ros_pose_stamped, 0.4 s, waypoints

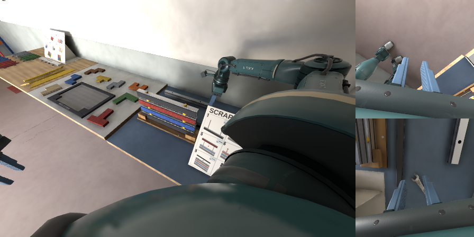R 395 -568 165, 12 9 -99, 60 -80 0, 32. L 481 187 259, 0 -2 -100, 76 -66 1, 26. Base. Camera 90 -54 604, 53 -46 -71, -66 -75 0
right_pose: {position: {x: 0.3949, y: -0.5678, z: 0.1647}, orientation: {x: -0.947, y: -0.313, z: -0.072, w: 0.023}}
right_gripper: {position: 0.0317}
left_pose: {position: {x: 0.4813, y: 0.1871, z: 0.2593}, orientation: {x: 0.910, y: 0.415, z: -0.005, w: 0.009}}
left_gripper: {position: 0.0257}
base: {forward: 0.0000, left: 0.0000, turn_left: 0.000}

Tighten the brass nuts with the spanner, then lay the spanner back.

right_pose: {position: {x: 0.3533, y: -0.6006, z: 0.0612}, orientation: {x: -0.887, y: -0.461, z: -0.004, w: 0.001}}
base: {forward: 0.0001, left: 0.0001, turn_left: 0.000}
